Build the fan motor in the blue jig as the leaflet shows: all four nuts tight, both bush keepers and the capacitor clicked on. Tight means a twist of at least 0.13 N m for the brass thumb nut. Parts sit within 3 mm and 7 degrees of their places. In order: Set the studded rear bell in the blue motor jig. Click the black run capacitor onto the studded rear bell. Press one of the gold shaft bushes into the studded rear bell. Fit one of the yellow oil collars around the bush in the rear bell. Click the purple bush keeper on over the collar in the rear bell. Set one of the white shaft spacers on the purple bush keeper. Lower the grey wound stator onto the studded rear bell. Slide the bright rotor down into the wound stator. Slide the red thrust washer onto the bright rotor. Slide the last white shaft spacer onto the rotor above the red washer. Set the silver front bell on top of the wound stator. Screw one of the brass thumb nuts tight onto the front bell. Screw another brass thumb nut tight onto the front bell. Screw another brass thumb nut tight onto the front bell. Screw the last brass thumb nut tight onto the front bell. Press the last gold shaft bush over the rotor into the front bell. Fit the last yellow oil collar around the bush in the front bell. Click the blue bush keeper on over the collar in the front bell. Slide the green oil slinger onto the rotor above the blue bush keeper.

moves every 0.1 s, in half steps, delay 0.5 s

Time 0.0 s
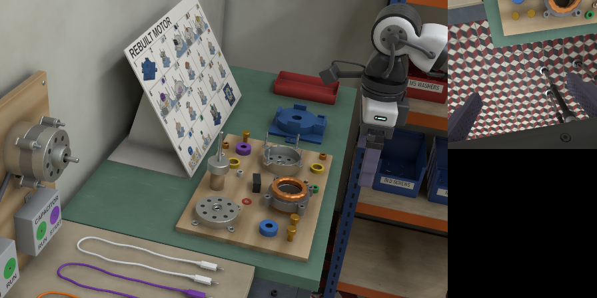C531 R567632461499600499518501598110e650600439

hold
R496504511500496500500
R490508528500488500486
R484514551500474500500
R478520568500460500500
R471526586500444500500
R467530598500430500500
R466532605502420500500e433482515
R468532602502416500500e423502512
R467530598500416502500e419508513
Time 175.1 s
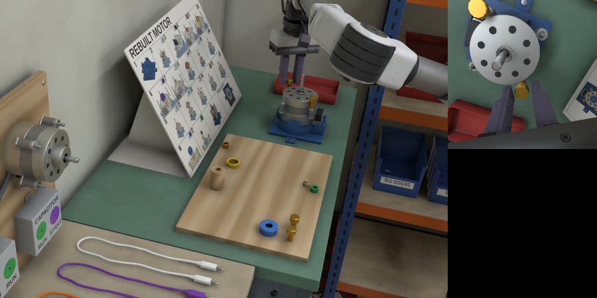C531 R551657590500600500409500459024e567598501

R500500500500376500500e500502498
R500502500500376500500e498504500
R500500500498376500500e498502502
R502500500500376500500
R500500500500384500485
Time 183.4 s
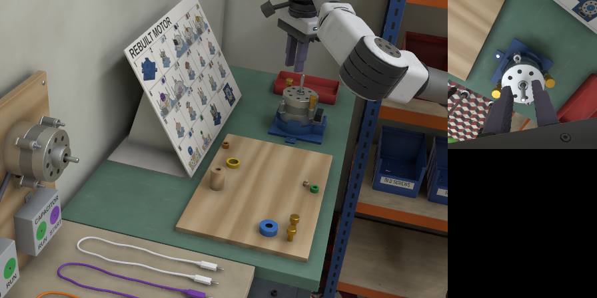C531 R551641573499600500448499585025e570601490

R493500369498442498500
R491500370500442498500
R491502370500444500500
R492506372500444500500e586498452
R494514371498444500500e589476464
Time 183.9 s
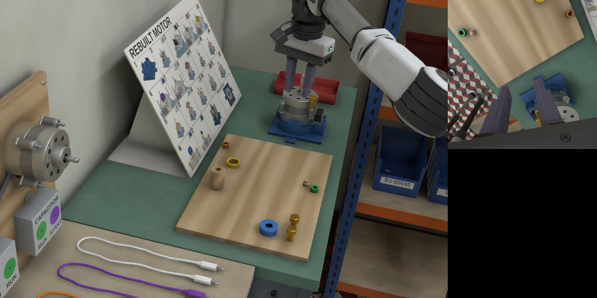C531 R549641539499600501415499553030e588602464

R494522373498446500500e582480471
R493538382498452500500e567504473
R493556394500456500500
R495570418500464500500
R497574442500470500500
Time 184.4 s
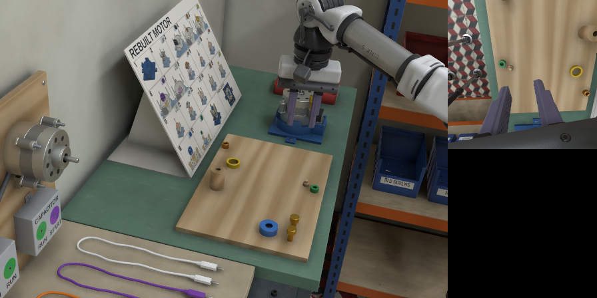C531 R547641506500600501400500504030e610603447

R499572466498476500500
R499564482498482500500
R499550494498490500500
R500534498500494500500
R500518500
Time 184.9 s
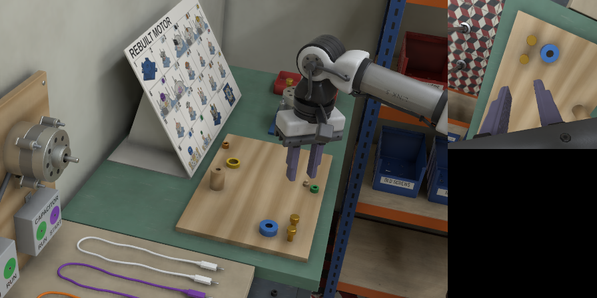C531 R546655479500600500406500466030e626605441

hold
hold
hold
R500512502
R500524502
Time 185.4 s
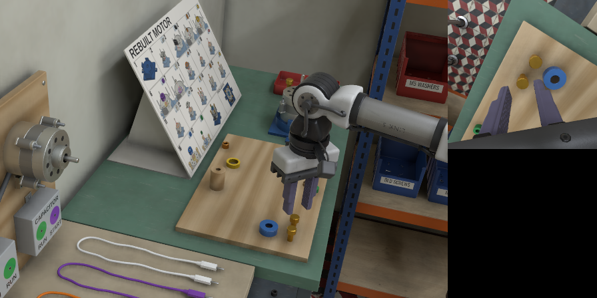C531 R546668476500600500411500454030e628612439

R500528502
R500522500
R500516500
R500508500
hold
hold
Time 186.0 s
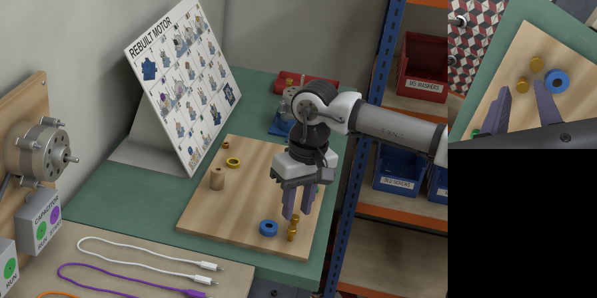C531 R545671476500600500411500454030e628613439

R500500500500500502482
hold
R500500500500500500500
hold
hold
hold
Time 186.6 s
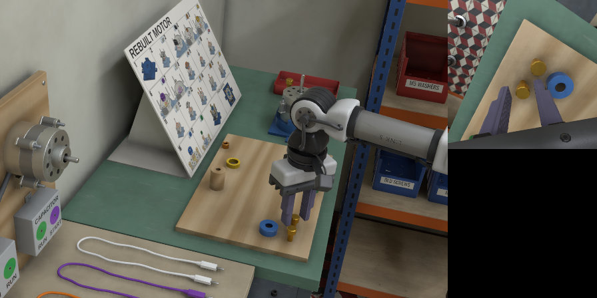C531 R545674476500600500411500454030e627615438

R500500500500500500495
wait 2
R500482500500498500500
R500460502500492500500
R502434512500480500500
R503422530500466500500
R500418561500450500500
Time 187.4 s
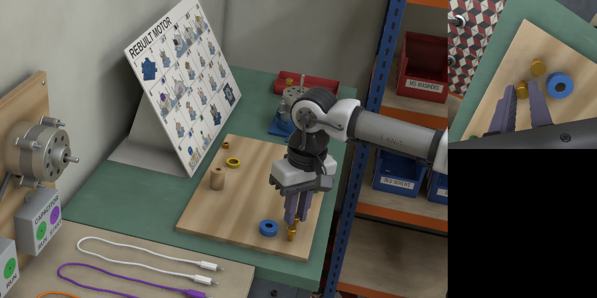C531 R545674476499600500411499454017e628615438

R500428591500436500500
R502448613500426500500
R503468623500420500500e443460535
R502484627502416500500e431482535
R502494625502414500500e422504535
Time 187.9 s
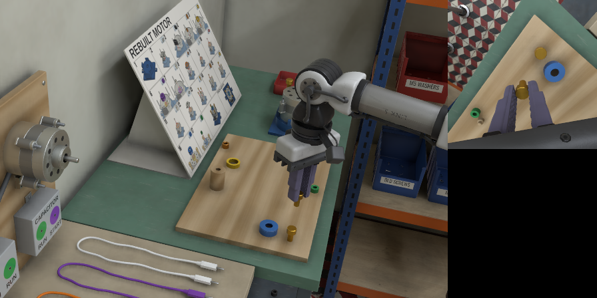C531 R546660480499600500421499439017e627608440

R501498623502414500500e417506541
R501500623500416500500e416506548
R502500625500416500500e416496560
R504502627500416500500e418496568
R502500625500418500500e415508574
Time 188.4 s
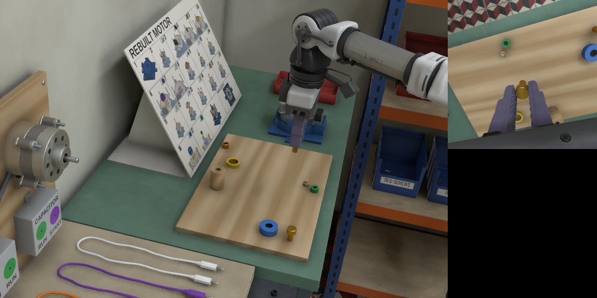C531 R546650510499600500477499403017e614596448

R501500623502424500500e421506579
R502500613502434500500e436496579
R502500599500446502500e443506574
R501500583500460502500e453510564
R500502567500470500500e466504554
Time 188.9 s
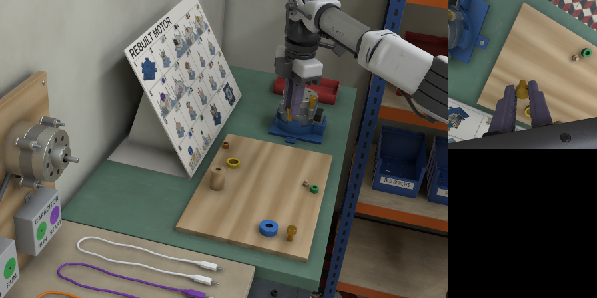C531 R547650542500600499549500413017e593596462

R501508544500480500500
R502512528500488500500
R500510512
hold
hold
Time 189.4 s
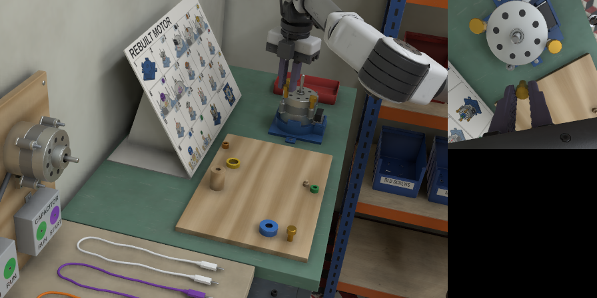C531 R547650568499600500584500446017e576598482

hold
R499504496
R497508494
R497514496
R498516498
R500516500
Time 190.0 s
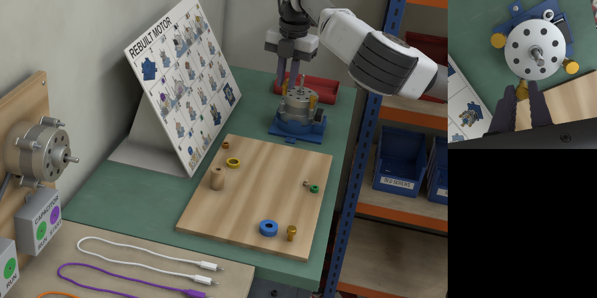C531 R547652574500600500588500453017e573597487

R500512500
hold
R500502500
hold
hold
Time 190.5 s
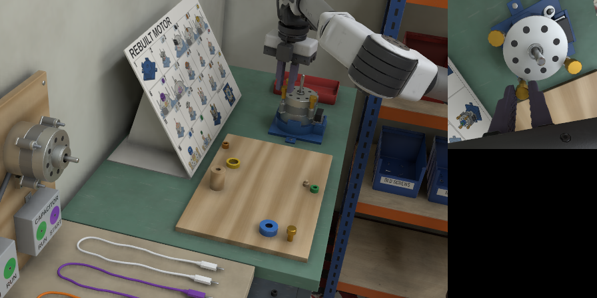C531 R547655573500600500588500453017e573599487

R500500500500548500500
R500500500500598500500
R500502500502622500500
R500502500502624500500
R500502500500624500500
R500502500500624500500e490536502
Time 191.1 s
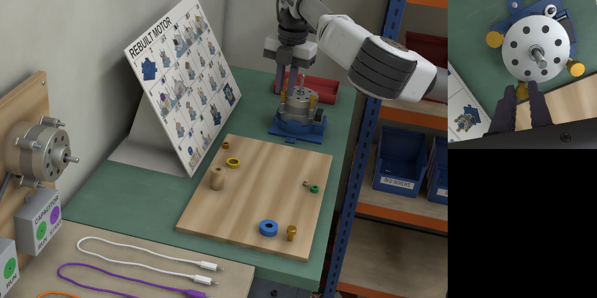C531 R547656573500600500588500453017e572599487

R500502500500624500500
R500502502500626500500
R500502502500626500500
R500502502500624500500e500498500
R500502502500624500500
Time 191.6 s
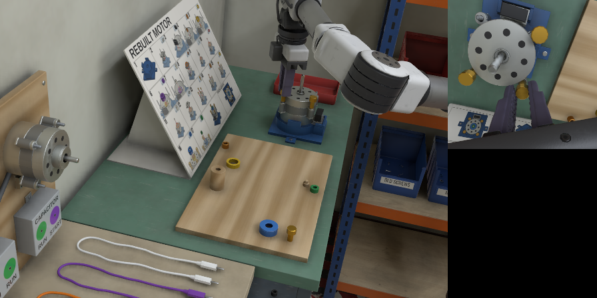C531 R547656573499600500509500400017e570606486

R500502502500624500500
R500502502500626500500e498506502
R500502502500626498500e502490500
R500502502500624498500
R500502502500624500500
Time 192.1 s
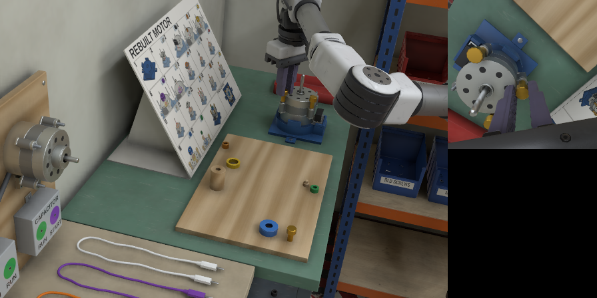C531 R547656573499600500415499447017e569612487

R502502502500626500500e502492500
R502502502500626500500
R502502502500624500500
R502502502500624498500e500500500
R502502502500624498500e502486502
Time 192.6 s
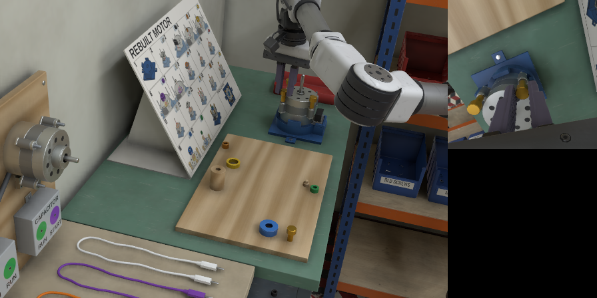C531 R547656573499600500415499552017e569612487

R502502502500626500500
R502502502500626500500
R502502500500608500510
R502502500500526498507
R502502500500438498500
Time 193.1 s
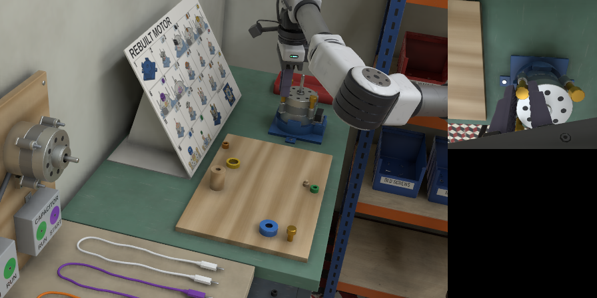C531 R546656573499600500509500600017e569613487

R502502500500388500500
R500500500500376500500
R498498500500374500500
R498498500500376500500
R500500500500376500500
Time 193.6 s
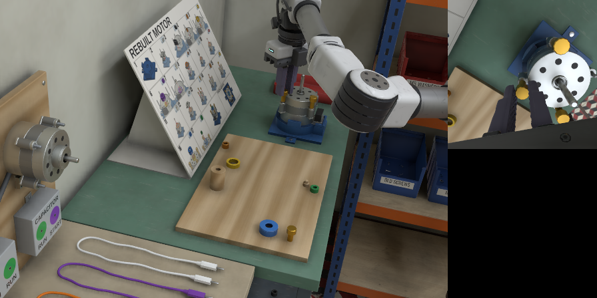C531 R547656573499600501581500559017e568615487

R500500500500376500500
R500500500500376500500
R500500498500376500500
R500500498502376500500
R500500500502376500500e506482501
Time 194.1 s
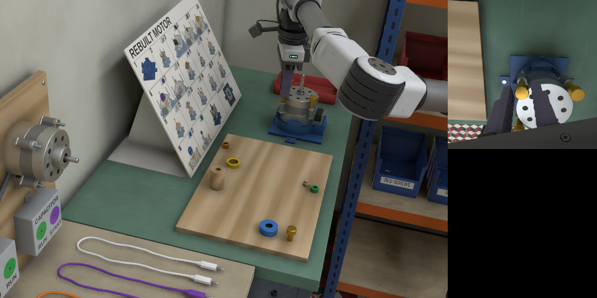C531 R547656573499600500489500599024e570608486

R500498500500376500500e502494500
R500500502500378500500e500498502
R500500500500378500500e498506500
R500500500500376500500
R500500500500376500500e500502498
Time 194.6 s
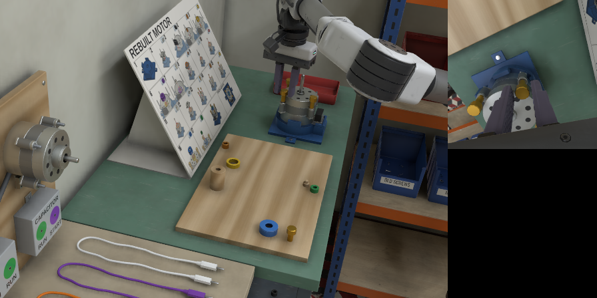C531 R547656573499600500406499535024e573599486

R500500500500376500500e500502498
R500500500500376500500e502496500
R500500500500376500500e500500500
R500500500500376500500e502496500
R500500500500376500500e498508498
